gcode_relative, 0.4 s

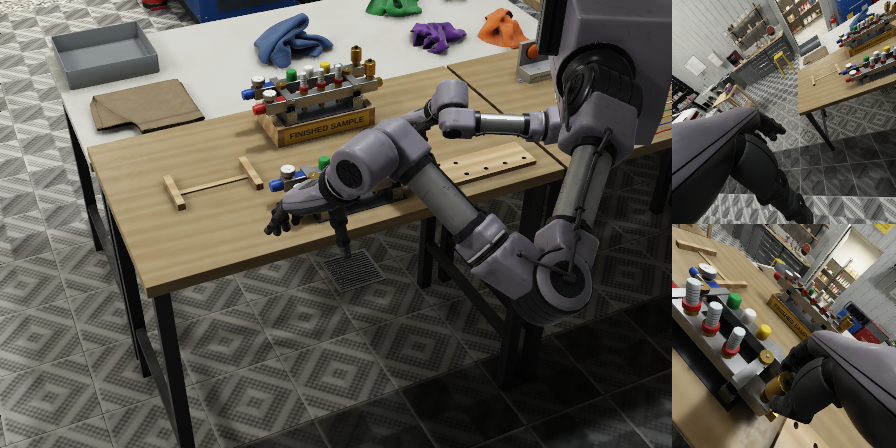R 342 -385 123, 2 -2 -100, 71 -71 3, 24, tips 15 27 124, 22 67 125, 5 66 125, -12 43 56, -28 40 50. L 480 400 458, 0 0 -100, -82 57 0, 96, tips 15 12 123, 26 -105 124, 5 -106 125, -16 -106 122, -40 -102 103. Base. Camera 334 1490 1335, 8 -79 -61, -99 -10 -1

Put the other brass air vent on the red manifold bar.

T1 G91 G1 X0.1 Y0.3 Z-10.3 A0.0 B0.0 C0.0 S9.5
